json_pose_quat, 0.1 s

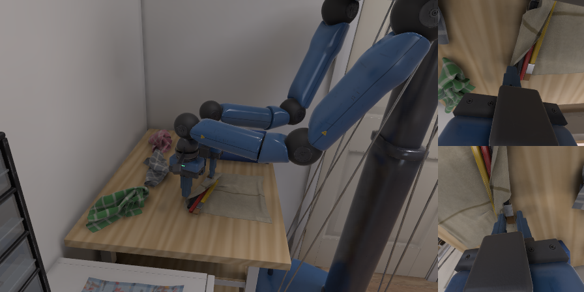R 483 -53 46, 0 0 -100, 94 -34 0, 26. L 545 75 47, -1 0 -100, -92 38 1, 0. Base. Camera 480 828 583, -3 -90 -44, -100 0 6
{"right": {"position": [0.483, -0.053, 0.046], "rotation": [0.002, 0.819, 0.573, 0.001], "gripper": 0.026}, "left": {"position": [0.545, 0.075, 0.047], "rotation": [0.001, 0.557, -0.831, -0.003], "gripper": 0.000}, "base": [0.000, 0.000, 0.000]}

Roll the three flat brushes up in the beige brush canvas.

{"right": {"position": [0.483, -0.053, 0.044]}, "left": {"position": [0.546, 0.076, 0.045], "rotation": [0.002, 0.557, -0.830, -0.003]}}
